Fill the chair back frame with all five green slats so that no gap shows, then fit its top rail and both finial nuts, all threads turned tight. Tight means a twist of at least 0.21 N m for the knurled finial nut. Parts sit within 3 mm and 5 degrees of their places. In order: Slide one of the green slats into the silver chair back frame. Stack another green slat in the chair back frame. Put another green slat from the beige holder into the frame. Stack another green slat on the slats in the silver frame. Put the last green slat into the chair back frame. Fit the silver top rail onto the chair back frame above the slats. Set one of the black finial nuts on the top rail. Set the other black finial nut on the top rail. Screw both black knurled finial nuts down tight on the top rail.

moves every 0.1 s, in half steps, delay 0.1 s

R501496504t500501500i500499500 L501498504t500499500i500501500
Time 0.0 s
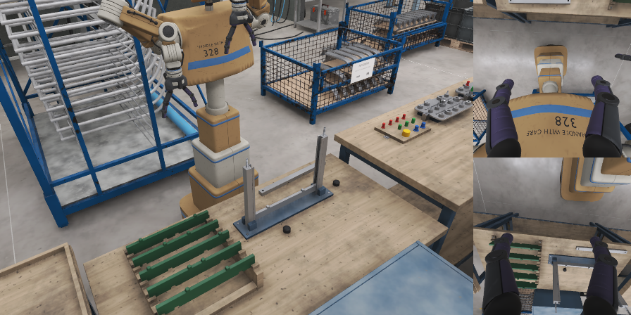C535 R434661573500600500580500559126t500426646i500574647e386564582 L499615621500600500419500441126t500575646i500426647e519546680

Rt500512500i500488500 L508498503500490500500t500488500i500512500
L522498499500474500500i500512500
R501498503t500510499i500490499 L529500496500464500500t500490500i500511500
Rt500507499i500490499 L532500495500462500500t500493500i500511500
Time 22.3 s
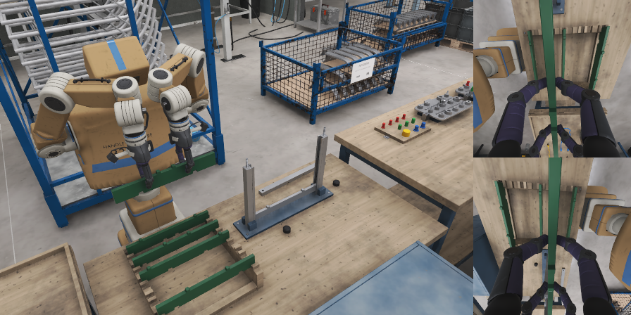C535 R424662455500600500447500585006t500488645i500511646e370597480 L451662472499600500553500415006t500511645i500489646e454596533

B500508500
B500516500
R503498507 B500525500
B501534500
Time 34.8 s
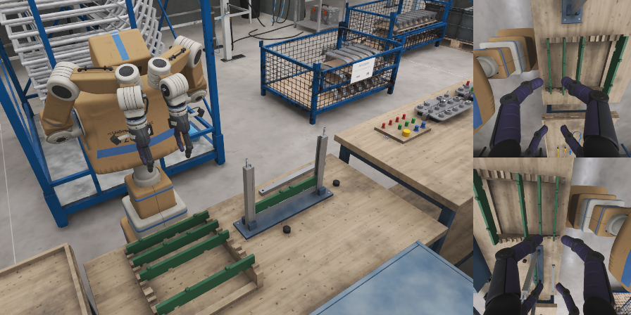C535 R415663478500600500447500585029t500476646i500523647e362597500 L444662495500600500553500415030t500523646i500477647e448596555

B496479500
B497486500
hold
hold
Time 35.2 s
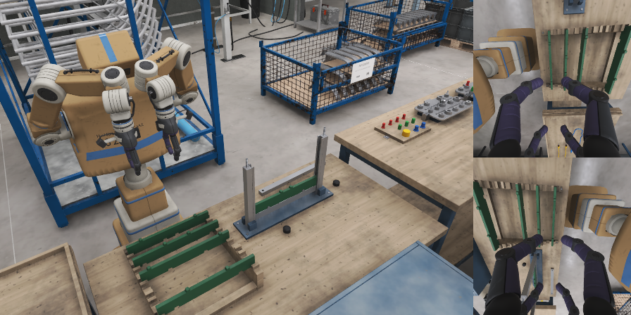C535 R409663475500600500447500585029t500476646i500523647e356597498 L438662493500600500552500415030t500523646i500477647e442596552

hold
hold
hold
R495540504e490510471 L495540504
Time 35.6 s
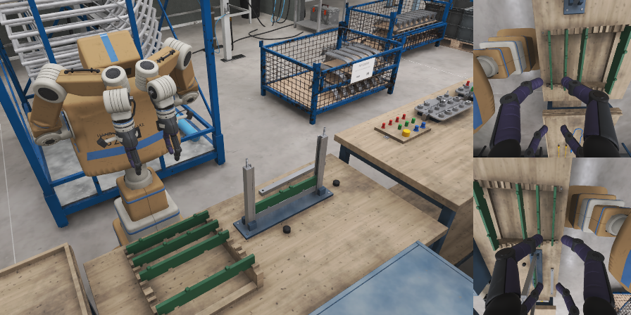C535 R410662476500600500447500585029t500476646i500523647e356597498 L438662493500600500552500415030t500523646i500477647e441596552

R497580505e485524442 L497580505
R498598503e490536434 L498598503
R498594503 L497594505
R496594507 L496592507
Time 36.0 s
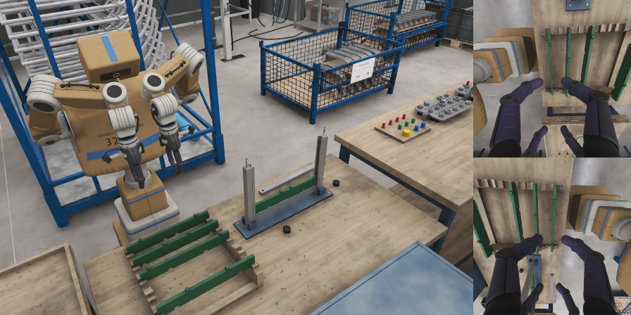C535 R410682476500600500447500585029t500476646i500523647e354603486 L438682493500600501553500415030t500523646i500477647e454603548

R495596509 L495596509
R496594507 L494596506
R497596505 L497596505
R495596504 L497596505
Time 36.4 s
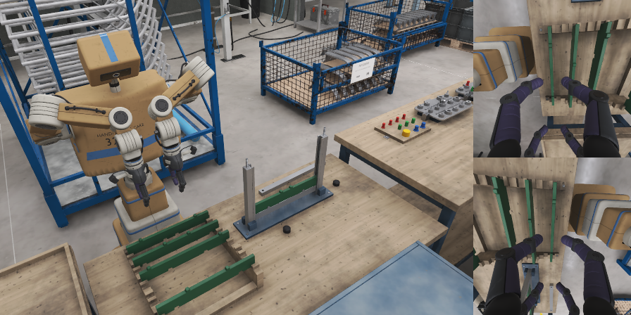C535 R409703477500600500447500585029t500476646i500523647e356614477 L437703494500600501553500415030t500523646i500477647e461615541

R495594504 L497594505
R497594505 L496594507e506558474
R496594507 L496594507e501558475
R496594507 L497596505e498562476
